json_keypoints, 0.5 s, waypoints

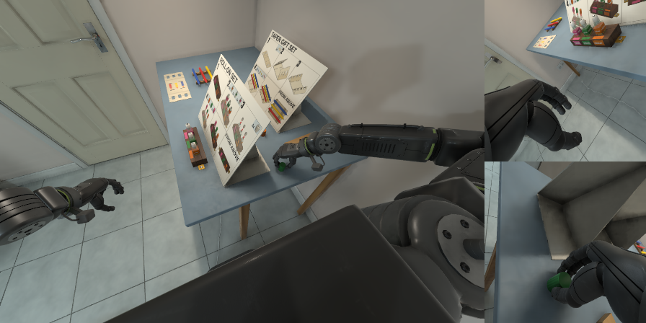R 376 -302 26, 0 0 -100, 71 71 0, 18, tips 13 24 104, 20 55 105, 5 55 105, -8 34 55, -18 33 49. L 423 241 99, 0 0 -100, -94 33 0, 36, tips 13 -15 104, 20 -63 105, 6 -63 105, -8 -34 55, -18 -32 50. Base. Camera 119 -28 539, 53 -22 -82, -38 -92 0
{"right": {"points": [376.4, -301.7, 146.0, 362.5, -315.4, 26.1, 389.5, -288.4, 26.0], "thumb": [13.1, 23.9, 104.4], "index": [19.8, 54.8, 105.0], "middle": [5.0, 54.6, 105.1], "ring": [-8.3, 34.0, 54.9], "little": [-18.1, 32.8, 49.4]}, "left": {"points": [422.7, 240.9, 218.7, 396.5, 250.3, 98.7, 449.1, 231.6, 98.7], "thumb": [12.6, -15.0, 104.3], "index": [20.0, -63.5, 105.3], "middle": [5.7, -63.4, 105.3], "ring": [-8.3, -33.9, 55.3], "little": [-17.9, -32.5, 49.8]}, "base": [0.0, 0.0, 0.000]}

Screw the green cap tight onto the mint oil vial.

{"right": {"points": [376.4, -301.9, 165.7, 368.1, -309.9, 45.7, 383.8, -294.2, 45.6], "thumb": [13.8, 38.1, 100.0], "index": [18.9, 47.7, 103.1], "middle": [5.0, 47.5, 103.0], "ring": [-8.2, 34.0, 51.4], "little": [-17.3, 33.5, 46.5]}, "left": {"points": [422.6, 240.7, 218.8, 396.5, 250.1, 98.8, 448.9, 231.4, 98.9], "thumb": [12.7, -14.6, 104.3], "ring": [-8.3, -34.0, 55.3], "little": [-17.3, -32.3, 49.5]}}
